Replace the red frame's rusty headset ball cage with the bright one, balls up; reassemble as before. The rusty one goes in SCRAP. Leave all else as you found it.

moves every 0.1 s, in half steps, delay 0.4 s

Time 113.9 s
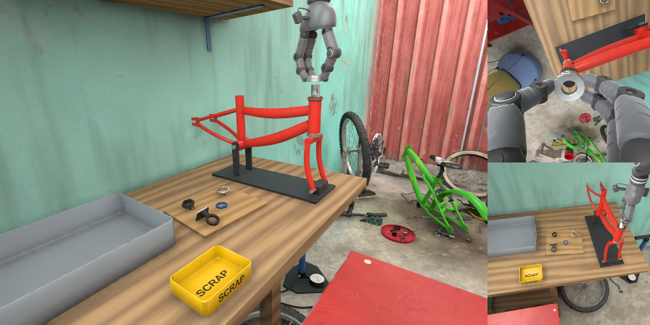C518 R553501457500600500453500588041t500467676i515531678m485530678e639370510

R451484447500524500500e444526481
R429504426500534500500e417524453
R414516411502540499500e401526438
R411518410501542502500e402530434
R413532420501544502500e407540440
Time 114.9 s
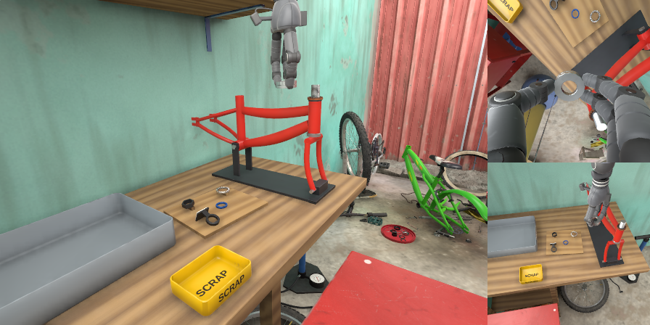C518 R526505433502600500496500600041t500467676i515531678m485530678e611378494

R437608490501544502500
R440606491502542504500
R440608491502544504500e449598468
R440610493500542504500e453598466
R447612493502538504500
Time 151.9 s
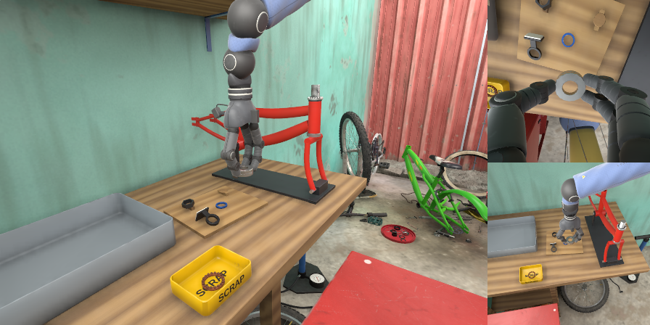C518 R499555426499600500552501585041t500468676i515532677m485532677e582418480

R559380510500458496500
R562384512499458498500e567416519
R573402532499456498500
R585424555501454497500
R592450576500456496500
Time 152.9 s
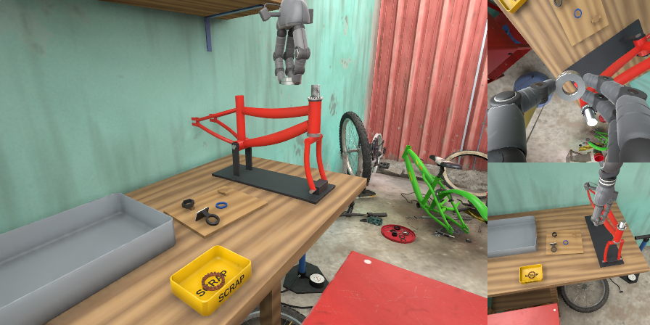C518 R535501440499600500476500597041t500468676i515532677m485532677e620373497

R514518512e499536529
hold
hold
hold
hold
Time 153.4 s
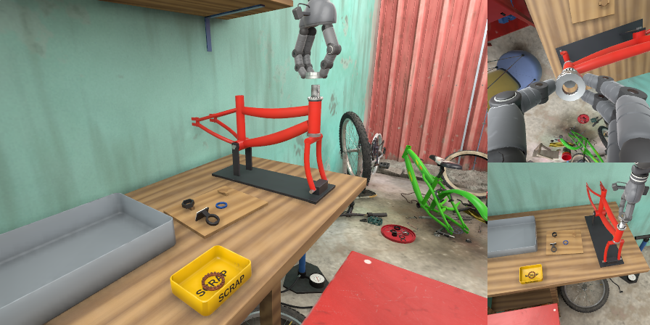C518 R553500457499600500450500587041t500468676i515532677m485532677e638374513

hold
R501502497
R500506496
R502508495
R504508494
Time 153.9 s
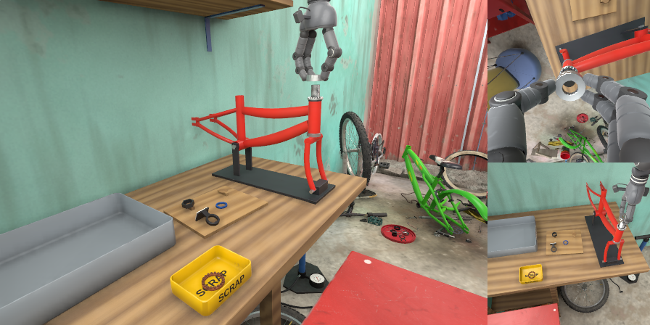C518 R553501457500600500450500587041t500468676i515532677m485532677e638375514

R504508494
R503508497
R503508497
R502508495
R502508495
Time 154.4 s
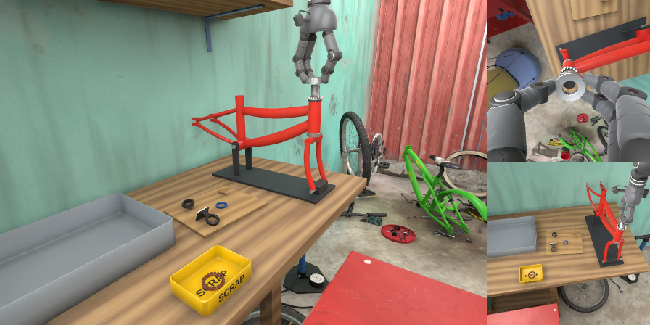C518 R553503457500600500450500587041t500468676i515532677m485532677e637376514

R501508497
R501508497
R503510497
R503510497
R503508497
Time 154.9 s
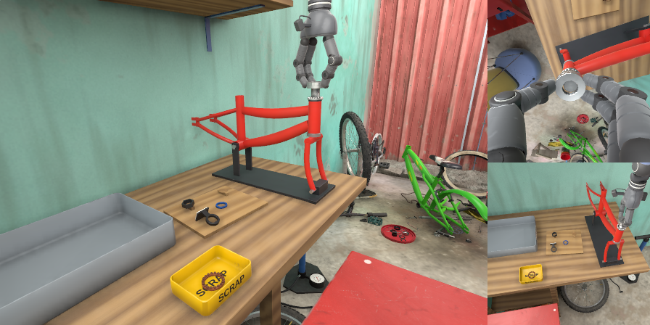C518 R554506457500600500450500587041t500468676i515532677m485532677e636378514

R503508497
R503508497
R501510497
R501510497
R503510497
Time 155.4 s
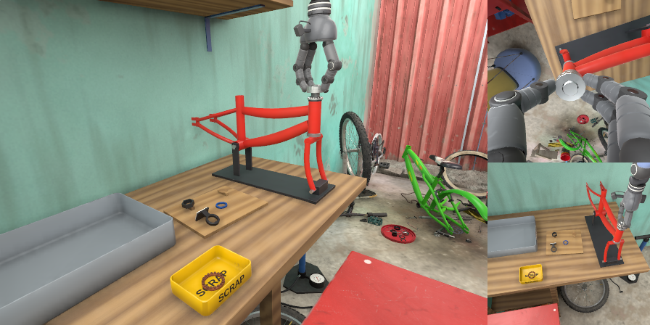C518 R554509457500600500450500587041t500468676i515532677m485532677e635379515

R503506497
R501496497
hold
hold
R503498497
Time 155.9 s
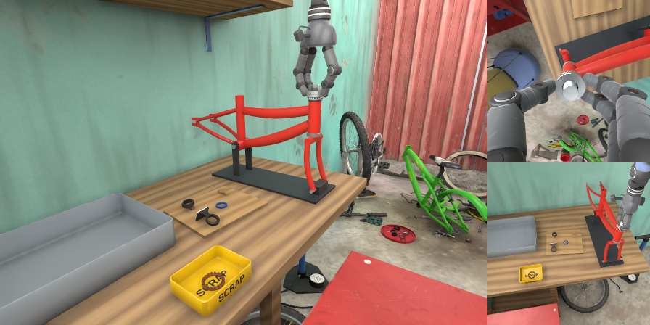C518 R554512457500600500450500587041t500468676i515532677m485532677e634381515

hold
hold
hold
R501498497
hold
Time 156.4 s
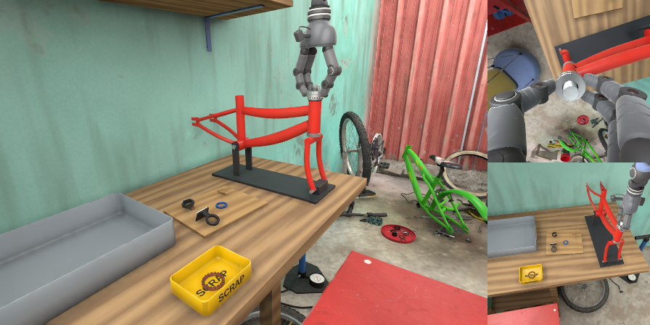C518 R554512457500600500450500587041t500468676i515532677m485532677e634381516

R499498498
R499500498
R501502497
R501502497
R501502497
R501500497
R501502497
R501504497
R501498497
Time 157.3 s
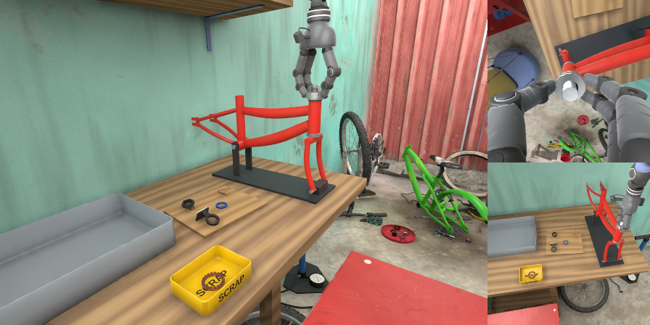C518 R553513457500600500450500587041t500468676i515532677m485532677e633382516

hold
R501498497
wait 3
R501498497500498500500t500517495i500487498m500486497
Rt500507498i500495499m500494499
R501500497t500499500i500501500m500501500
Rt500498500i500502500m500502500
R502500499t500497500i500503500m500503500
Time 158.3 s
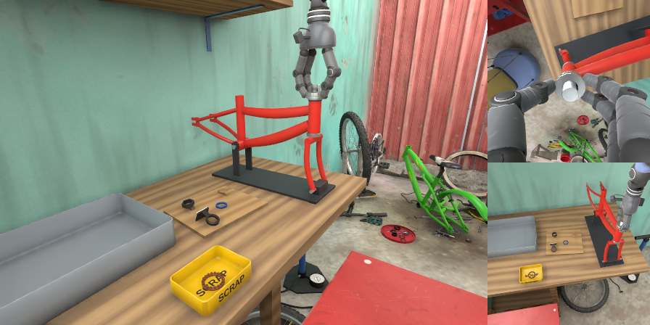C518 R553513457500600500450500587041t500468676i515532677m485532677e633382516

R500500500t500502500i500499500m500498500
R500498500500502500500t500511498i500492499m500491499
Rt500519495i500485497m500485497
Rt500522493i500485496m500485496
R501498497500508500500t500522493i500485496m500485496
R501498497501542502500
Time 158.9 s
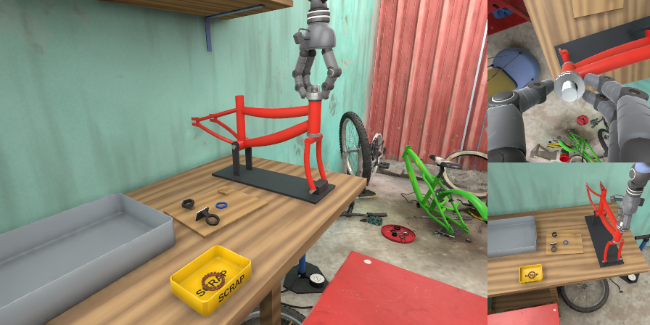C518 R553514457500600500449500586047t500465676i515534677m485534678e633382516

R499496498501578502500i500485496
R499496498500596500500e499522513
R502498499500600500500
R501498497500600500500
R502496499500600500500e499520513
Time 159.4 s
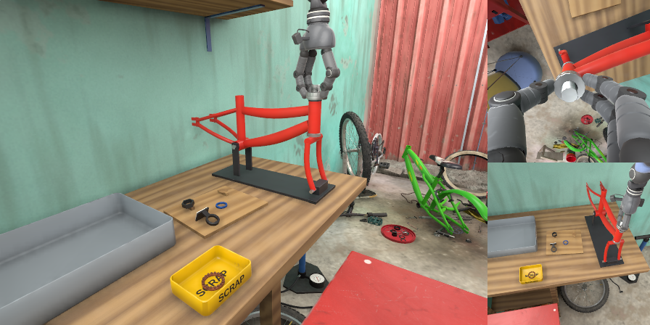C518 R553514457500600500461500592041t500467676i515531677m485530677e633383517

R502496499501596502500
R501498497503598501500
R502498499500598500500e498522510
R501496497500598500500
R504496498500598500500
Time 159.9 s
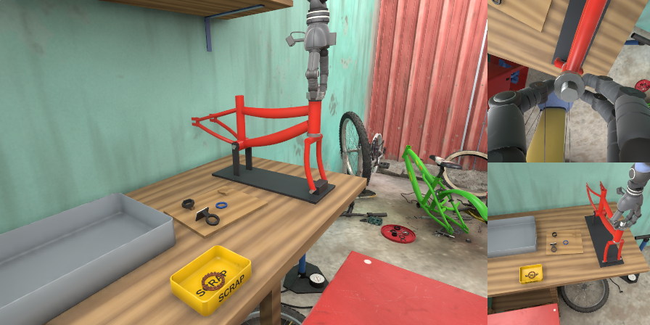C518 R553514457500600499539501592041t500467676i515531677m485530677e633388520

R504498498500598500500e498522512
R503496497500598500500
R503496497502598499500
R503498497502598499500e496518506
R503498497501598502500
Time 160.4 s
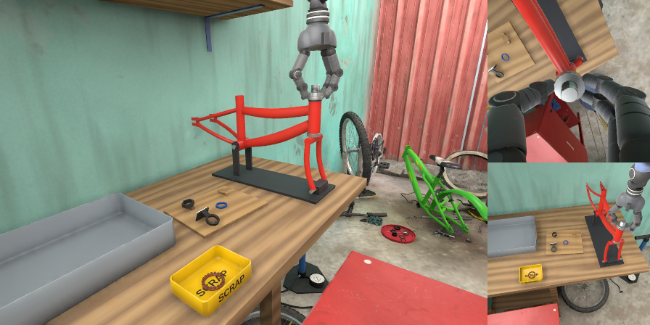C518 R553514458500600499598500518041t500467676i515531677m485530677e633393523

R503496497501598502500
R503496497500598500500e497518508
R502498495500598500500
R502496495500598500500e498516505
R502496495500596500500
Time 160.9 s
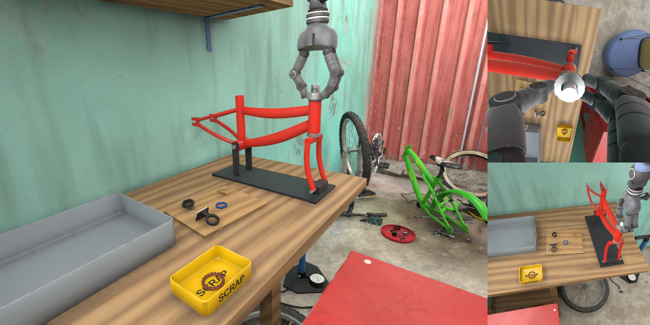C518 R553514458500600500575500434041t500467676i515531677m485530677e632398525

R502496495500596500500
R502496495500596500500e498516505
R502496495500596500500
R500496496503598501500e498512505
R500496496501596502500e501482493
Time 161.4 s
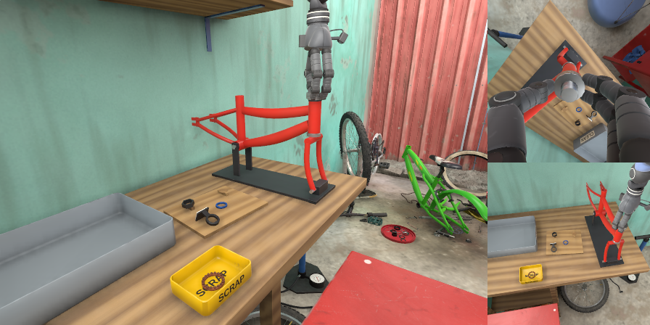C518 R553514458500600500495500400041t500467676i515531677m485530677e632402526

R500496496500594500500e501480493
R500496496500594500500
R500496496500596500500e501516508
R500496496500588500500
R498496496500552500500
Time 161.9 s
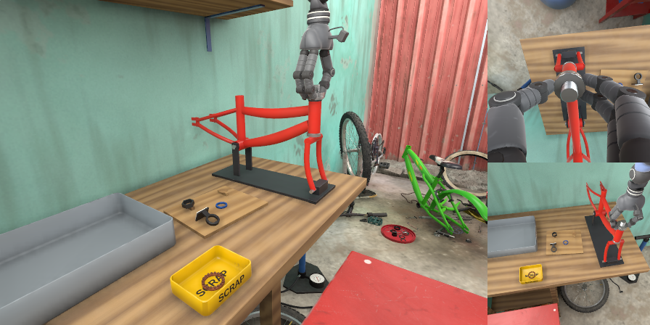C518 R553514458500600500419500441041t500467676i515531677m485530677e632403526

R498496496501518502500
hold
R498496496500500500500
Rt500516496i500490498m500490498
R498496496500498500500t500505499i500497499m500497499e503488497
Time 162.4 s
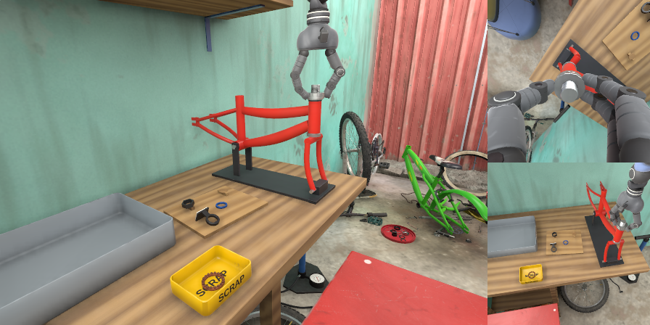C518 R553514458501600500401501513041t500467676i515531677m485530677e631404527

Rt500499500i500501500m500501500e504478494
R501496497t500498500i500502500m500503500e506478493
R501496497500488500500t500498500i500504500m500504500e507480495
R501496497500454500500t500498500
R501496497500420500500e503488497
